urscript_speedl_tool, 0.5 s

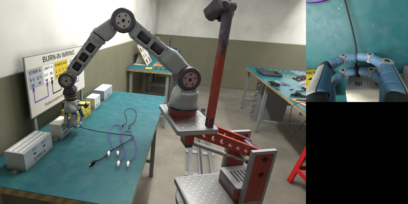R -363 532 1031, 10 99 -1, -18 1 -98, 0, tips 18 -6 132, 18 6 133, -18 10 130, -18 -10 130. Base. Camera 570, 2 34 94, 100 -6 0

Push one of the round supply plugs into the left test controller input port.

speedl(in_tool([0.004, 0.000, 0.003, 0.00, 0.00, 0.00]), a=5)
rq_move(255)
set_thumb([0.000, 0.000, 0.000])
set_index([0.000, 0.000, 0.000])
set_middle([0.000, 0.000, 0.000])
set_ring([0.000, 0.000, 0.000])
set_base([0.000, 0.000, 0.000])
